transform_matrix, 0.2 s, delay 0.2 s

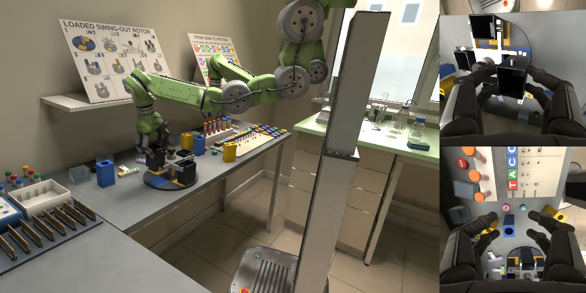R 462 -146 186, 0 0 -100, -97 25 0, 52, tips 19 -33 146, 18 34 147, -18 33 146, -18 -33 146. L 510 290 147, -5 -24 -97, 25 94 -25, 42, tips 18 30 146, 18 -28 146, -18 -29 145, -18 30 146. Base. Camera -13 1083 527, 31 -88 -35, -93 -35 7
right matrix: -0.254 -0.967 0.002 0.462 -0.967 0.254 -0.001 -0.146 0.000 -0.003 -1.000 0.186; gripper: 0.052; thumb: 0.019 -0.033 0.146; index: 0.018 0.034 0.147; middle: -0.018 0.033 0.146; ring: -0.018 -0.033 0.146
left matrix: -0.967 0.248 -0.054 0.510 0.253 0.936 -0.243 0.290 -0.010 -0.249 -0.968 0.147; gripper: 0.042; thumb: 0.018 0.030 0.146; index: 0.018 -0.028 0.146; middle: -0.018 -0.029 0.145; ring: -0.018 0.030 0.146
base: 0.000 0.000 0.000

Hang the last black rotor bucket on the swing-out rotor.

right matrix: -0.254 -0.967 0.002 0.462 -0.967 0.254 0.001 -0.146 -0.001 -0.002 -1.000 0.186
left matrix: -0.966 0.254 -0.058 0.510 0.260 0.927 -0.270 0.290 -0.014 -0.276 -0.961 0.128; gripper: 0.027; thumb: 0.018 0.008 0.139; index: 0.018 0.001 0.135; middle: -0.018 0.002 0.134; ring: -0.018 -0.003 0.133
